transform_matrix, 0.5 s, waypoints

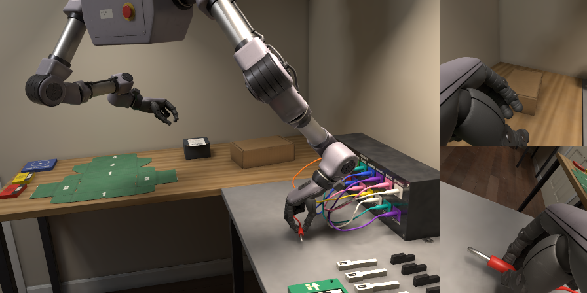R 42 -487 39, -9 -2 -100, -39 92 2, 6, tips 14 34 124, 21 56 125, 5 54 124, -12 41 57, -28 39 51. L 258 131 253, 11 -66 -75, -97 8 -21, 22, tips 15 -28 124, 22 -65 125, 5 -66 125, -11 -40 66, -27 -38 59. Base. Camera -904 -868 596, 79 53 -29, 54 -84 -6
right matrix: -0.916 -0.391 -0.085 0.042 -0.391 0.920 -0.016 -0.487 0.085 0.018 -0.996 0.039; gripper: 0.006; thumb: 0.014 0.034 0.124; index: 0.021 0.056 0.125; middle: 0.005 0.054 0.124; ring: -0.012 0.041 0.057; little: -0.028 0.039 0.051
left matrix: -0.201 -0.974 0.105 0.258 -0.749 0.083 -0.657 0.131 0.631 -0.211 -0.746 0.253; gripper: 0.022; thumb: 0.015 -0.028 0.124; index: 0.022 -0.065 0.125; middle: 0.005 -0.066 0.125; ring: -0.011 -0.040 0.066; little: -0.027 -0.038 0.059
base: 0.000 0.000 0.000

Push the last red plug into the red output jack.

right matrix: -0.953 -0.100 -0.286 0.099 -0.045 0.980 -0.192 -0.412 0.300 -0.170 -0.939 0.078; gripper: 0.000; thumb: 0.019 0.070 0.107; index: 0.019 0.037 0.116; middle: 0.005 0.040 0.116; ring: -0.012 0.042 0.056; little: -0.027 0.039 0.051
left matrix: -0.201 -0.974 0.106 0.258 -0.750 0.083 -0.657 0.131 0.631 -0.211 -0.747 0.253; thumb: 0.014 -0.029 0.125; middle: 0.005 -0.067 0.125
